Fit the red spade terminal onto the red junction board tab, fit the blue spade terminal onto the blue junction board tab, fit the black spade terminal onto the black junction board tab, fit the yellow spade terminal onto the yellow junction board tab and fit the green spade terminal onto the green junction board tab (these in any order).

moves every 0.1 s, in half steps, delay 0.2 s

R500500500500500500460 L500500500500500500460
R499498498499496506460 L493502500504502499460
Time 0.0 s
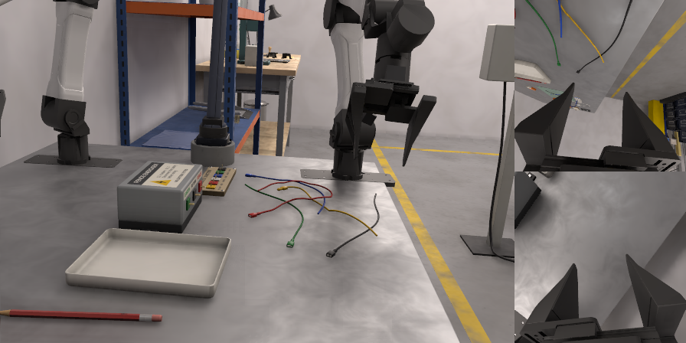C517 R389553449533584458423498437075 L553553444483578440598507482075

R499496498497490512460 L481504502510508497464
R498494497494480522475 L458508504515518493500
R500494497492472529500 L432510507515530493500
R502494499493468533500 L412514504514538492500
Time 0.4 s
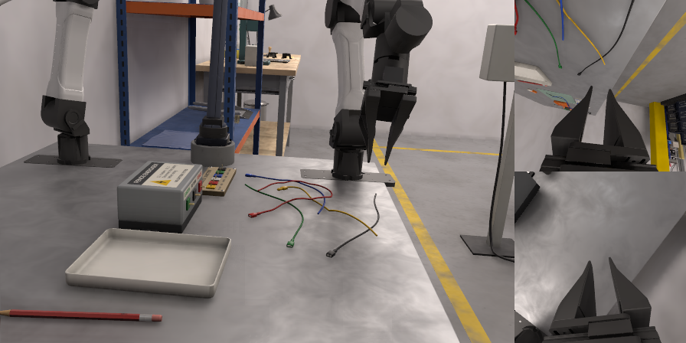C517 R389553449531586459426494433020 L550554445482581444597507478024

R504494502494466535500 L404514503510542493500
R508494501496464534500 L397516504508542491500
R512494503497464532500 L394520506507542492500
R518496507496462531500 L389522507508544491500
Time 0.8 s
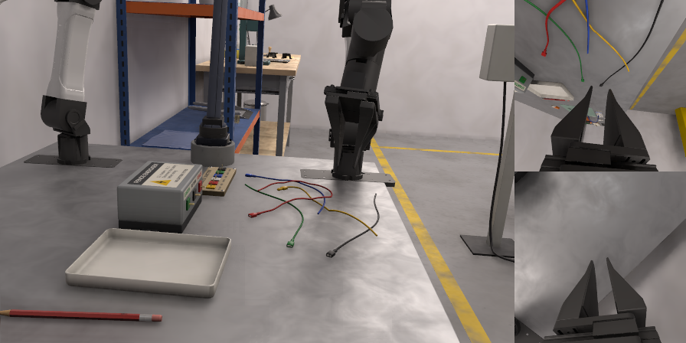C517 R390552449522589461443479420020 L534557445474585455590505457024

R523494510498462530500 L385526508508544491500
R527492509496460528500 L384532506509542488500
R531490511496460528500 L388540505507538487500
R534492512498460527500 L408544505506528485500
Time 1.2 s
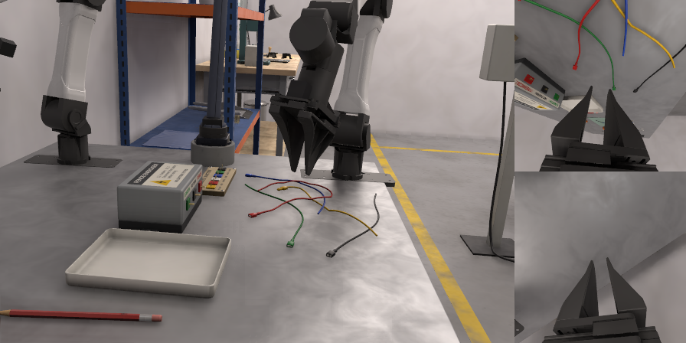C517 R394552451515592464467470411020 L515561446468589467576503435024

R537490512497460525500 L435546504506520485500
R539490511497458525500 L462542504506510488500
R540490512495458524500 L482538503505506491500
R541490514497456522500 L494528502504502495500
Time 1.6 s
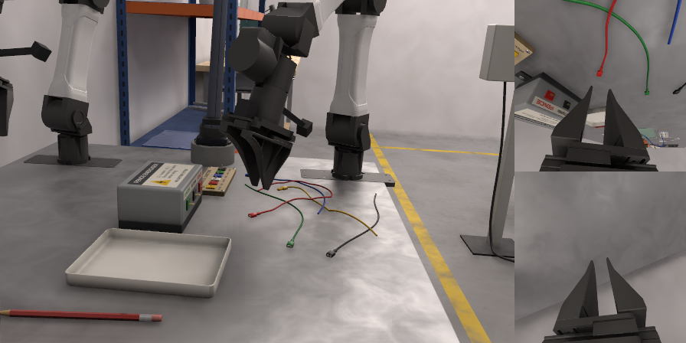C517 R400551453510593465494466406020 L502569447472593475567500426024

R542488516496456521500
R545488516496456521500
R546488517495456519500
R548488516495456519500 L501506502
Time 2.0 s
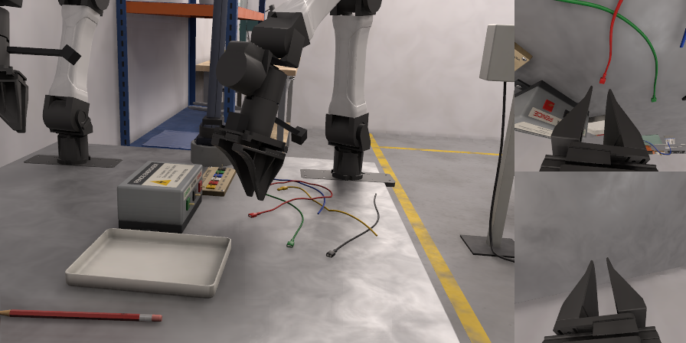C517 R407550456507594466522465409020 L502572447473593477566500425024

R547488515495456519500
R547488515495456519500
R547488515495454516500
R548488516495454516500
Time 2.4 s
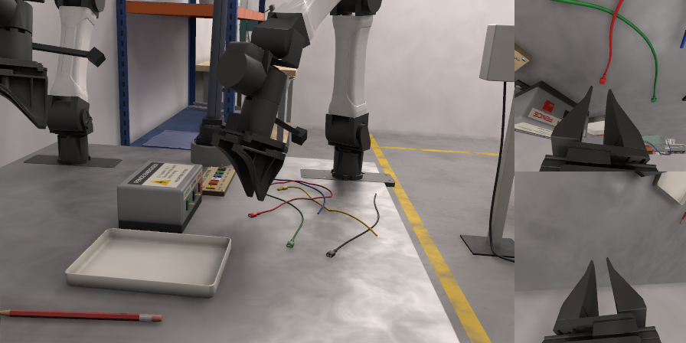C517 R415548458506593465548466419020 L502572447473593477566500425024

R548488516494454515500
R549488515492454516500
R547490515492456516500
R547492515493456518500
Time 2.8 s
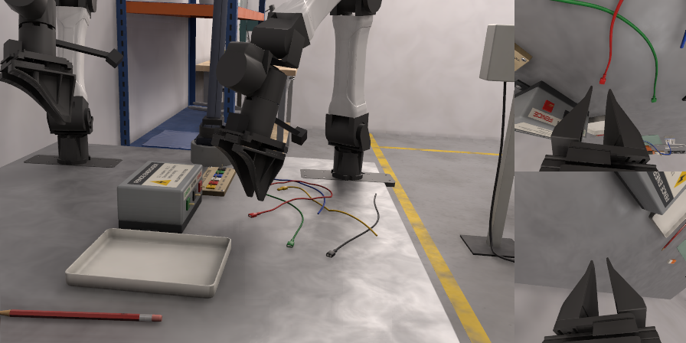C517 R423547461508593464571469437020 L502572447473593477566500425024

R547492515495456516500
R549492515494454515500
R551492514494454515500
R552490515491454515500
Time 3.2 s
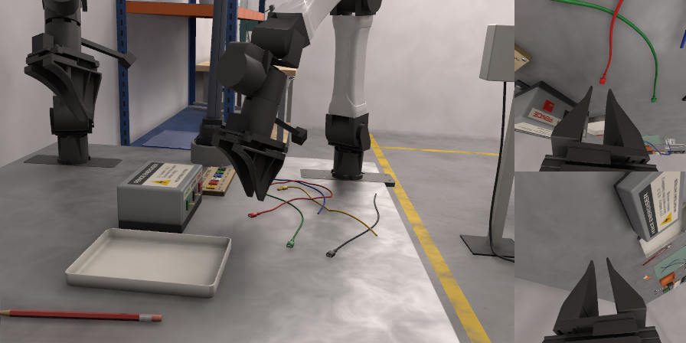C517 R431545464509592462587475459020 L502572447473593477566500425024

R554488514491454515500
R554488514488454514500
R555486513488454514500
R557488515487456513500
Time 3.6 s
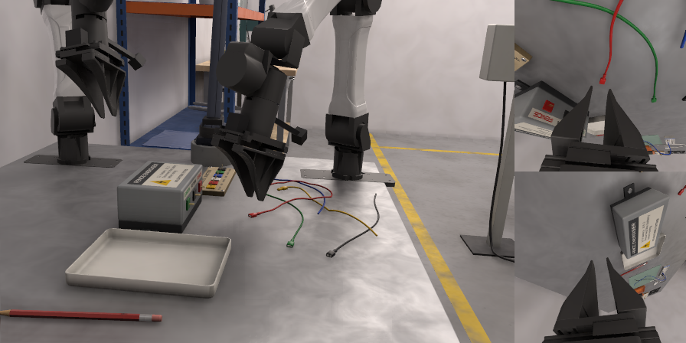C517 R440544466512591460597481485020 L502572447473593477566500425024

R558488513487456513500
R559488515487456513500
R558488516485456514500
R558488516485456514500
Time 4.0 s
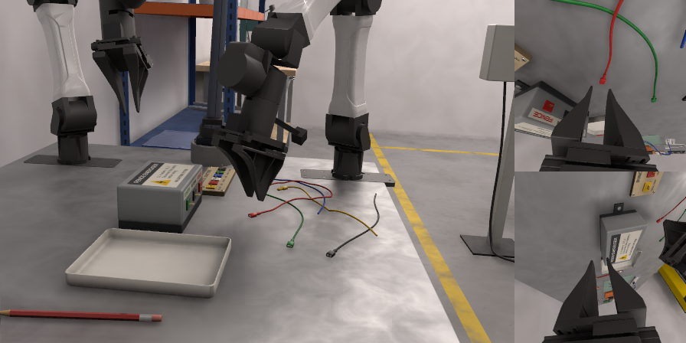C517 R450542469516589458599488512020 L502572447473593477566500425024

R558488516484456515500
R559488518484456515500
R559486518484456515500
R559488518483456513500
